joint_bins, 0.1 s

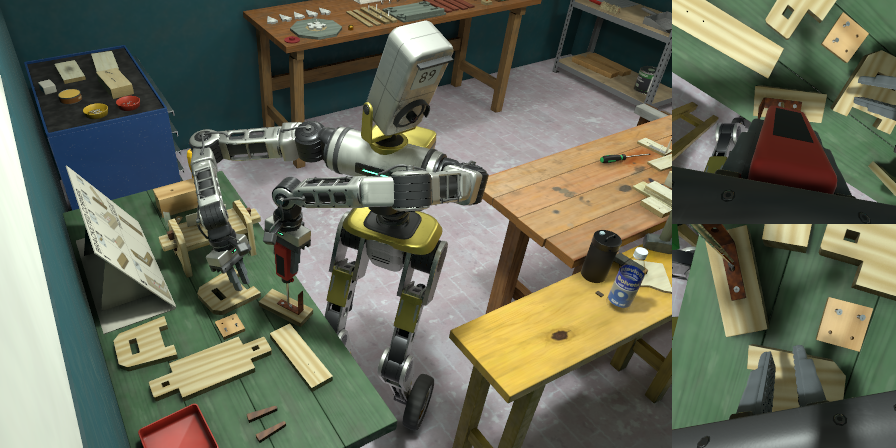R joints 73 69 -81 112 94 -73 -44, 398 -248 907, 3 31 -95, 100 -9 0, 20. L joints 116 -9 -107 86 114 -71 75, 369 -123 1004, 8 -2 -100, -21 -98 1, 42. Torso joints 409. Base. Camera 1275 452 1988, -70 -34 -63, -45 90 1

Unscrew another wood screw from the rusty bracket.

128 128 128 128 128 128 128 46 127 122 130 123 128 127 130 74 128 128 128 128
